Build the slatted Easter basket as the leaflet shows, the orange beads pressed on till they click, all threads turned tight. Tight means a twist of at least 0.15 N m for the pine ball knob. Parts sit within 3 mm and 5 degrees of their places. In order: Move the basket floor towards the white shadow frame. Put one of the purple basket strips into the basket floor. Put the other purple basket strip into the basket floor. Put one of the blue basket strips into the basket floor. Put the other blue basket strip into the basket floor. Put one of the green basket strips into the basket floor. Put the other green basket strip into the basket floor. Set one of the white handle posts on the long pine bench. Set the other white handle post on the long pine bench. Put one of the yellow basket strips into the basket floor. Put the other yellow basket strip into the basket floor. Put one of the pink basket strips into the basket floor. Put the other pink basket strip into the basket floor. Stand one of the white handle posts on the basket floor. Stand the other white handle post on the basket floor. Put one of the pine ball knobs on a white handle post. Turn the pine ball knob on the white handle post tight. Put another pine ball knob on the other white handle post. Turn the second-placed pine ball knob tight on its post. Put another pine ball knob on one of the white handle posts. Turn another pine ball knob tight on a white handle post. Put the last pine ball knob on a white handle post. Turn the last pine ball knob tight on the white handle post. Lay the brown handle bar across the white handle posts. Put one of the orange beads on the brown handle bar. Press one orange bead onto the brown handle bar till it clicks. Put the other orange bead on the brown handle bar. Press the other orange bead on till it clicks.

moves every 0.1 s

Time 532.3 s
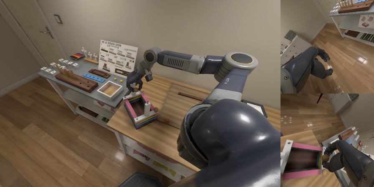C547 R491609364513598514401514492022t515527624i524564625m507564625r490543556l478542551e581551326 L365600243500600500570500428032t515477624i523430625m507430625r490460566l478461559e400605173 E466546

R461482512501456500500e451513532
R464487510501459501500e449509527
R469495509500465501500e449509522
R480511506500476500500e464511513
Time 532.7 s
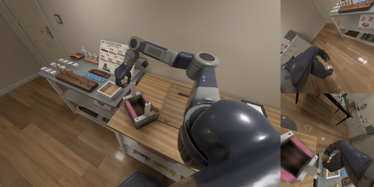C547 R475606369502598518421513440022t515527624i524564625m507564625r490543556l478542551e560557338 L365600243500600500570500428032t515477624i523430625m507430625r490460566l478461559e400605173 E466546

R490526503501486500500
R498535502
R501538500501499500500
R501534499e498515500
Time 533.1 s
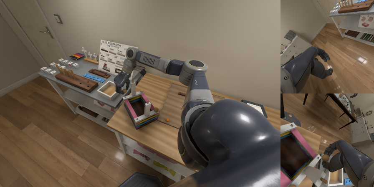C547 R474621369501598519427514433022t515527624i524564625m507564625r490543556l478542551e555565340 L365600243500600500570500428032t515477624i523430625m507430625r490460566l478461559e400605173 E466546

R500526500
R501517500
R501509499
R501503499
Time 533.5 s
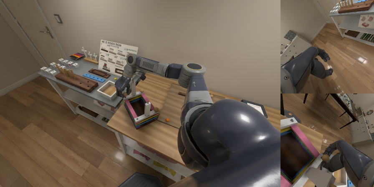C547 R474628369501598519426514434022t515527624i524564625m507564625r490543556l478542551e555568340 L365600243500600500570500428032t515477624i523430625m507430625r490460566l478461559e400605173 E466546

hold
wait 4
Rm499493498
hold
hold
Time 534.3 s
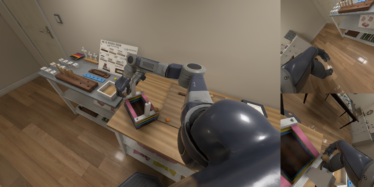C547 R474628369501598519426514434022t515527624i524564625m506564625r490543556l478542551e555568340 L365600243500600500570500428032t515477624i523430625m507430625r490460566l478461559e400605173 E466546

R501502499
R501504498
R501507498
R501508499
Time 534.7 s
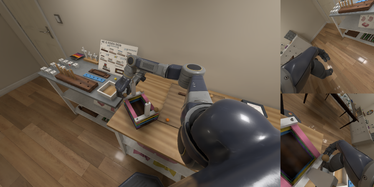C547 R474629369501598519426514434022t515527624i524564625m506564625r490543556l478542551e555569340 L365600243500600500570500428032t515477624i523430625m507430625r490460566l478461559e400605173 E466546

R501506499
R501504499
R501502499
hold
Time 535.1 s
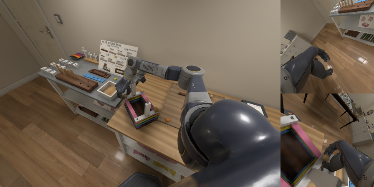C547 R474631369501598519426514434022t515527624i524564625m506564625r490543556l478542551e555570339 L365600243500600500570500428032t515477624i523430625m507430625r490460566l478461559e400605173 E466546

hold
R501500499499499500500t501512497i499494498m500495498
R502500499t500504499i500498499m500498499
R502500498t500499500i500501500m500501500
R503499498500496500500t500498500i500502500m500502500
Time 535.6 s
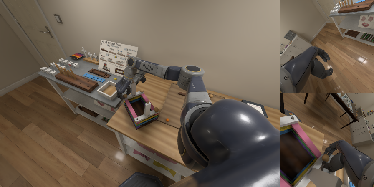C547 R474631369501598518427513433023t515527624i524564625m506564625r490543556l478542551e555571339 L365600243500600500570500428032t515477624i523430625m507430625r490460566l478461559e400605173 E466546

R503499499500477500500t500498500i500503500m500502500e484497503
R503499500500458500500i500502500m500501500
R502499500500449499500
R501500500500451499500t500501500e456493503
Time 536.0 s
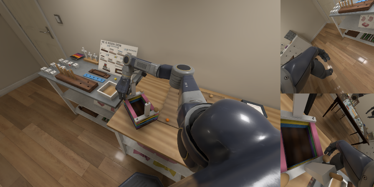C547 R475632369492598517471514405028t515524624i524567625m506567625r490543556l478542551e542570342 L365600243500600500570500428032t515477624i523430625m507430625r490460566l478461559e400605173 E466546

R500499500500470500500i500502500m500502500r500500501l500500501
R501498499500489500500
hold
Rt501502500
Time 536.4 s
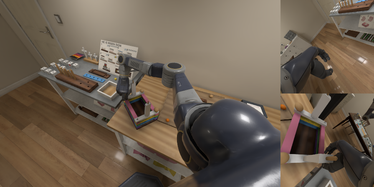C547 R475632369488598513499513401030t514524624i524569625m506569625r490543557l478542551e536569342 L365600243500600500570500428032t515477624i523430625m507430625r490460566l478461559e400605173 E466546

Rt501499500i500496500m500495500r500497509l501497508
R500500500501501500500
R500501500501502500500i500495500m500495500
Ri500495500m500494499
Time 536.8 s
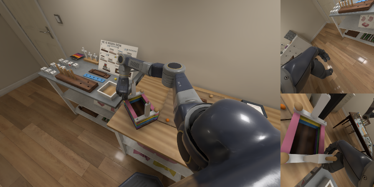C547 R474632369488598514497514401027t515524624i524565625m506565626r490540565l479539559e536569342 L365600243500600500570500428032t515477624i523430625m507430625r490460566l478461559e400605173 E466546

Ri500495500m500499499
Ri500499500m500499499
R502499500500504500500t500505500i499498499m500497499r500501499
R501500499500522500500t500510498i499496498m500495498r500500497l501501498
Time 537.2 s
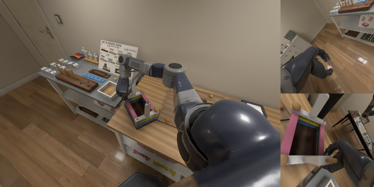C547 R474632369489598515490514402024t515525624i524563625m506564625r490540565l479539559e537569342 L365600243500600500570500428032t515477624i523430625m507430625r490460566l478461559e400605173 E466546

R500500499501541500500m500494498e533503498
R501499499500550500500t501510498i499495499m500494498r500500497l501501497
R501499499500553501500t502509498r500500497e541501493
R500499499500553501500i499496499r500500497l500500498
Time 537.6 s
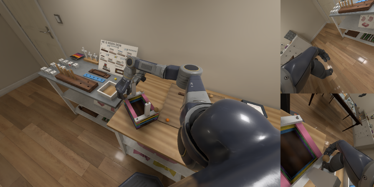C547 R474632369503598519425515435022t514526624i523563625m506564626r490540561l479540556e553570340 L365600243500600500570500428032t515477624i523430625m507430625r490460566l478461559e400605173 E466546

R500499499500552501500m500493497r500500497l500500498e531493492
R500500498500549501500
R500500498501545501500t503508498r500501497l500501498e513480497
R501499498501541500500
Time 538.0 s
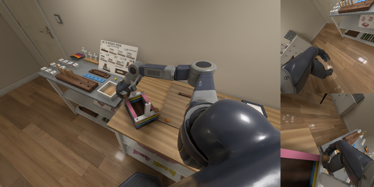C547 R474632369515598513401515500022t514527623i523563625m506565625r491541558l479540553e563565337 L365600243500600500570500428032t515477624i523430625m507430625r490460566l478461559e400605173 E466546

R501499498500539500500l500501498e498472501
R501500499500538501500t503507499m500492497r499501498l500501498
R501500499500539500500e489485503
R501500499500540499500
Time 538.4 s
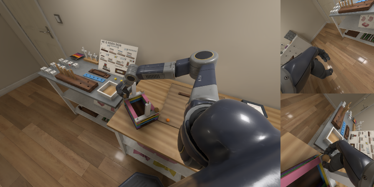C547 R474631369519598503418515555022t515527624i524563625m507565625r490541556l478542551e561554338 L365600243500600500570500428032t515477624i523430625m507430625r490460566l478461559e400604173 E466546

R501500499501541499500r500502499
R501500499503545498500
R501500499504549497500e462497508
R501500499505551495500
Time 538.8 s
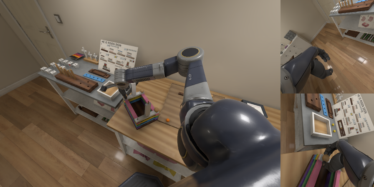C547 R474632369520598493472513595022t516527624i524563625m507565626r490543556l478542551e549553341 L365600243500600500570500428032t515477624i523430625m507430625r490460566l478461559e400605173 E466546

R501500500506552493500e444506505
R500500500505552492500
R501500499504548492500e448512497
R501500498502530494500
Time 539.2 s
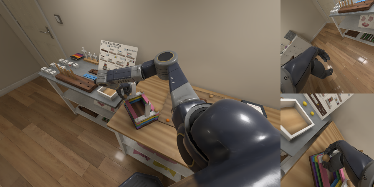C547 R474632369521596484543506590022t516527624i524563625m507565626r490543556l478542551e527557342 L365600243500600500570500428032t515477624i523430625m507430625r490460566l478461559e401605173 E466546

R501499498500511497500
R501499498500502499500
hold
hold
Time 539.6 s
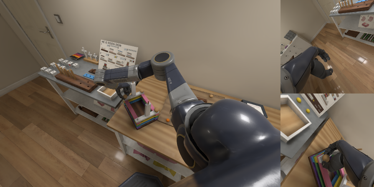C547 R473632369521596483547505588022t516527624i524563625m507565626r490543556l478542551e524557341 L365600243500600500570500428032t515477624i523430625m507430625r490460566l478461559e400605173 E466546

Rt501504499i500497499m499495498
Rt500501500i500499500m500499500
R501499498500499500500t500499500i500501500m500501500
R500499498500495501500t500498500i500503500m500503500
R500499498499478503500t500498500
